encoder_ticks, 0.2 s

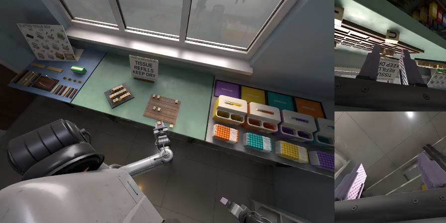R joints 8 71 -40 118 -71 -31 121, 280 -369 887, 0 0 -100, 0 100 0, 94. L joints -19 -9 -25 97 79 -21 4, 339 262 852, 41 67 -61, -85 52 0, 36. Torso joints 543. Base. Head 45 66. Camera 202 42 1653, 29 29 -91, 71 -71 0
2143,2853,1588,3389,1245,1691,3421,94,1835,1942,1762,3156,2949,1808,2091,36,543,0,0,2048,2560,2799

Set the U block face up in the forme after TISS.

2143,2853,1589,3389,1245,1692,3421,94,1840,1946,1783,3127,2915,1806,2120,36,543,0,0,2048,2559,2799
